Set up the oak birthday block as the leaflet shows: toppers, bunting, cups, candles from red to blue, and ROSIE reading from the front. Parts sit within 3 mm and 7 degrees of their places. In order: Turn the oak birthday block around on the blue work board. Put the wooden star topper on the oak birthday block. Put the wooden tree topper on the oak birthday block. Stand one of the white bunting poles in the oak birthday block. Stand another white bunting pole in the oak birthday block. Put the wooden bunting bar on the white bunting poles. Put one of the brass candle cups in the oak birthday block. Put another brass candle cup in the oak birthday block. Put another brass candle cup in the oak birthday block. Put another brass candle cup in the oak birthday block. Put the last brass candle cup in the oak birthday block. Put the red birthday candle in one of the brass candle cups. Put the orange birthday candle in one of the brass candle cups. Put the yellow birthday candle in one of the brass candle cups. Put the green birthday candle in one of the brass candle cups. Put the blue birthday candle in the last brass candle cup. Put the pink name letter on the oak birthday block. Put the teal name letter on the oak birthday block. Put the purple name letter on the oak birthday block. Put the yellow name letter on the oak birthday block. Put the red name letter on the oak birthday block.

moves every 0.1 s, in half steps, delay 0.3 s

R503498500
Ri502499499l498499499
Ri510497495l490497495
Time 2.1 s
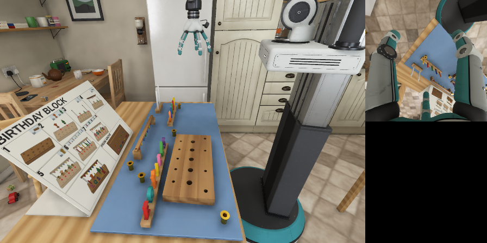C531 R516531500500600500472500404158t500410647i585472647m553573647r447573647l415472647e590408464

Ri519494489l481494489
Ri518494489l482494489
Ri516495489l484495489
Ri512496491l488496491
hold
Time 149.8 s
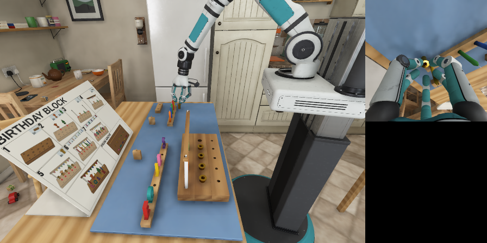C531 R496598485483598494401483500031t500476647i523493647m513519647r486519647l478493647e564458458

R503516500
R503514500
R503510500
hold
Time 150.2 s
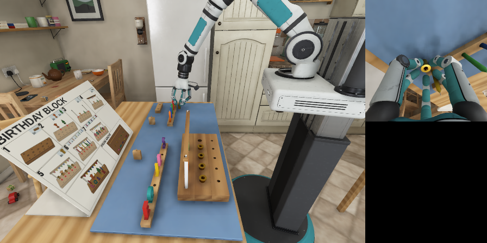C531 R496602485483598494401483500031t500476647i523493647m513519647r486519647l478493647e562460459

hold
hold
Rt500503500i496501500m498497500r502497500l504501500
Rt500505500i494502500m498496500r503496500l505502500
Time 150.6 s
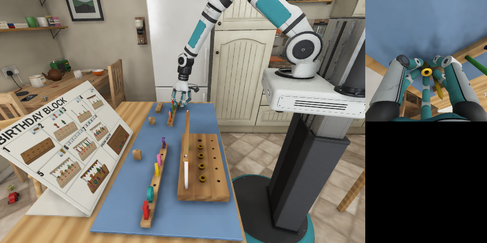C531 R496605485483598494401483500031t500476647i523493647m513519647r486519647l478493647e561461460

Rt500505500m497496500r503496500l506502500
Rt500505500i494502499m497496500r503496500l506502499
Rt500505500i494502499m497496500r503496500l506502499
Rt500505500i494502500m497495500r503496500l506502500
Rt500505500m497495500r503495500l503501500
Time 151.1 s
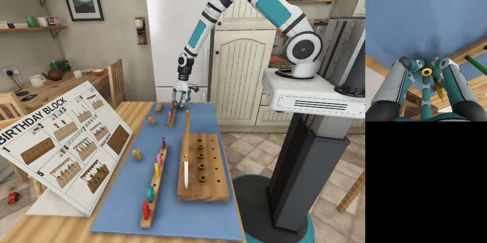C531 R496605485483598494401483500023t500481647i518494647m511516647r489516647l482494647e561461460

Rt500501500i500500499m497495500r504495500l500500499
Rt500502499i496501498m498497498r502498498l504501498
Rt500505497i492502496m496495496r504495496l509502496
R503492497
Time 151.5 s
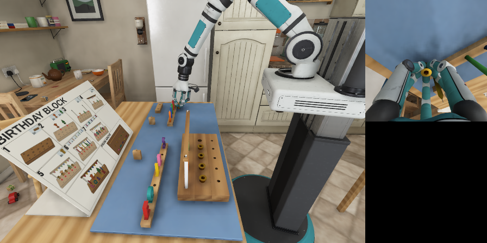C531 R496605485483598494401483500014t500485647i514496648m509512648r491512648l486496648e561461460

R506478495r503496497l507502497
R520468484
R539464463
R554464440500502500500
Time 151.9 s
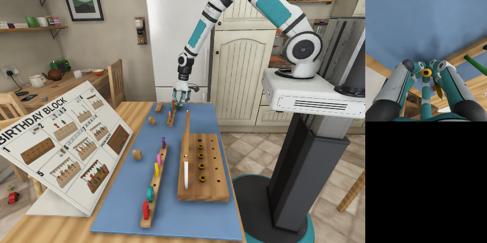C531 R496604485483598494401483500012t500486647i513496647m508511647r492511647l487496647e561461460

R563466420503504500500
R565470403505506503500
R560476394505506503500i493501497l507500497
R554480389504506502500
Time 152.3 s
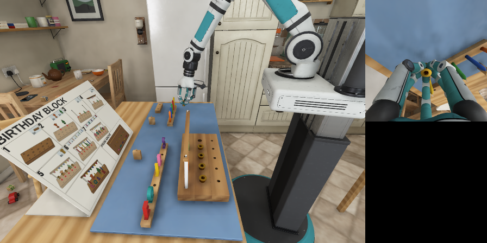C531 R505596475483598495401483501012t500486647i513496647m508511647r491511647l487496647e568453454

R546482385503506503500
R537486381503504503500
R529488381
R520492380
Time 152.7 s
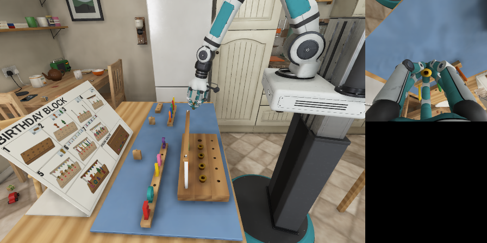C531 R517591452480598500402480505012t500486647i513496647m508511647r491511647l487496647e578443441

R511496377497502500500
R501498378
R493504381
R487510392
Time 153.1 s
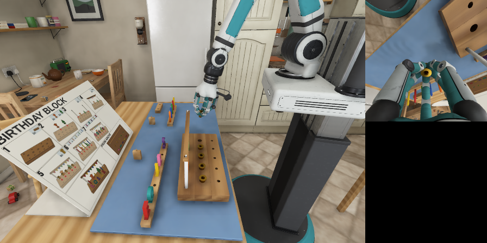C531 R522589425479598502402479506012t500486647i513496647m508511647r491511647l487496647e585439429

R482516406
R483520431
R488524463i493500496
R494520487
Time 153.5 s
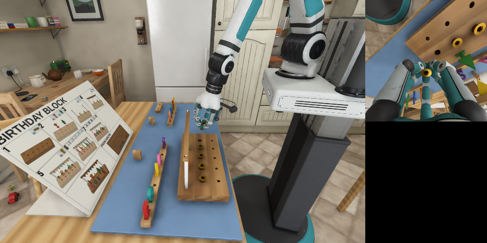C531 R520591400479598502402479507012t500486647i513496647m508511647r491511647l487496647e583441418

R500508497
hold
hold
hold
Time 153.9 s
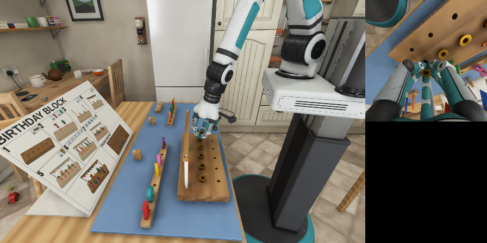C531 R518595393479598501402479507012t500486647i513496647m508511647r491511647l487496647e577445412

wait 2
R500498503
hold
R503498503
hold
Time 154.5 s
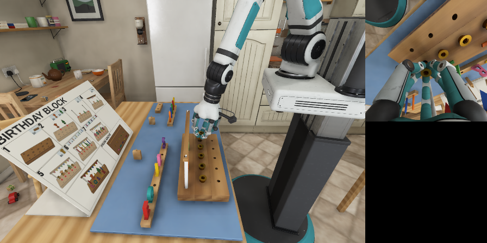C531 R518595393479598501402479507012t500486647i513496647m508511647r491511647l487496647e577445412

hold
R504502502
R505506503i493500497r503497498l508500496
R504506502
R501502502
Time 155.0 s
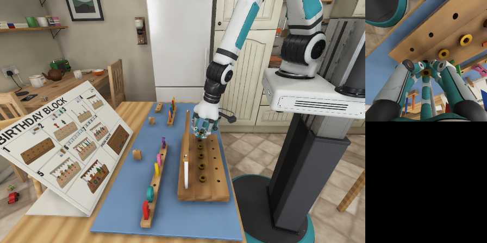C531 R518595393479598501402479507012t500486647i513496647m508511647r491511647l487496647e577445412

R501502502
R501504502
R501508502
R501510502
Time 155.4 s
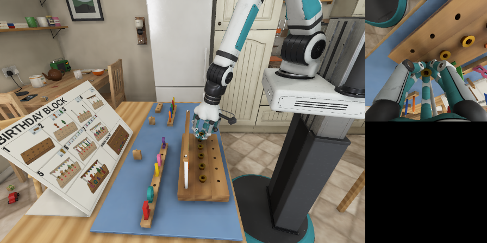C531 R518597393479598501402479507012t500486647i513496647m508511647r492511647l487496647e576445411

R501510502
R501508502
R501504502
R501500502
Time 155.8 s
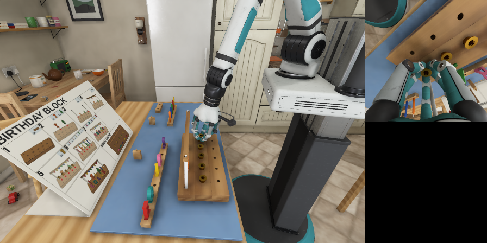C531 R518599393479598501402479507012t500486647i513496647m508511647r492511647l487496647e574447411

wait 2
R501498502t500502499i496500499m499498499r501498499l504500498
R501496502t500499500i499500500m500499500r500499500l501500500
Ri501500500m500501500r500501500l499500500
Rm500501500r500501500
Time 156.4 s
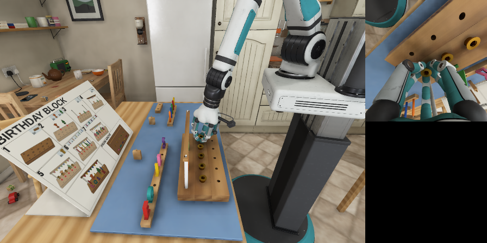C531 R518600393479598501402479507012t500486647i513496647m508511647r492511647l487496647e573447410

Rt500499499i501500499r499501499l499500499
Rt500499500i501499500m501501500r499501500l499499500
R501496502t500495500i505498500m503504500r497504500l495498500
Rt500493500i507497499m504506499r496506500l492497499
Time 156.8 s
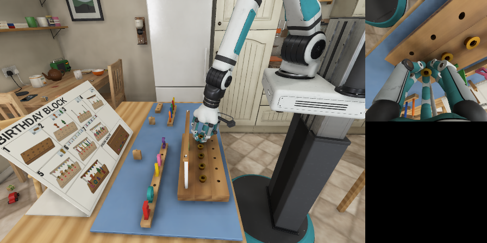C531 R518600393479598501402479507015t500485647i515496647m509512647r491512647l485496647e573447410

R503496500l494498500
R503496500t500497500
R503494500l499500500
R503488503
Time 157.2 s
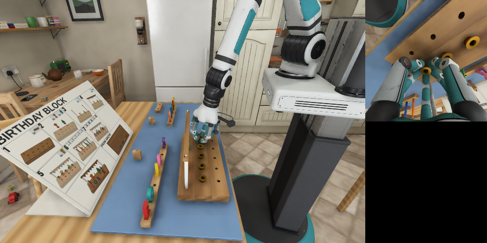C531 R518600393479598501402479507025t500479647i519494647m512516646r488516646l480494647e573447411

R504478505
R506468511
R518464537
R527462568
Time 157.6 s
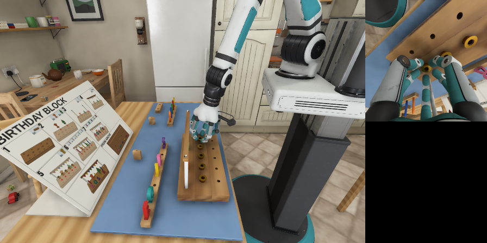C531 R518598393479598501402479507029t500477647i522493646m513518646r486518647l479493647e574447411

R523468600
R510474619
R489480625
R473482625503500500500
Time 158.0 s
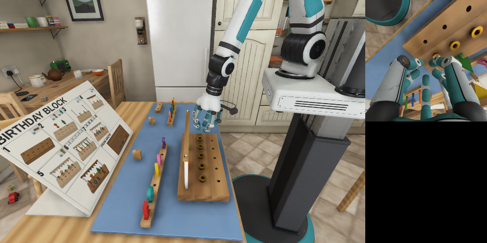C531 R522590404479598501402479507029t500477647i522493646m513518646r486518647l479493647e582441417

R456484624
R445488620
R435492616
R428494611
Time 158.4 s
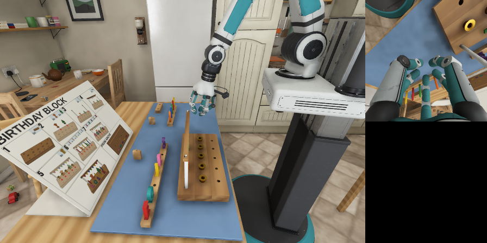C531 R518586430479598501402479506029t500477647i522493646m513518646r486518647l478493647e586439428

R421496606501500502500
R421500599
R428508585
R441516569
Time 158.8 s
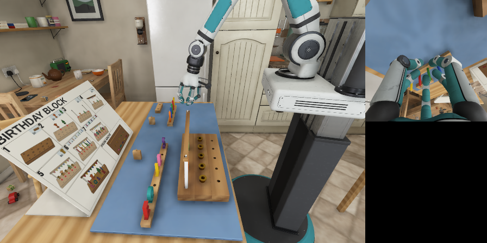C531 R503585455479598501402479506029t500477647i522493646m513518646r486518647l478493647e579442438

R463526543
R482534520
R497536505
R501532502
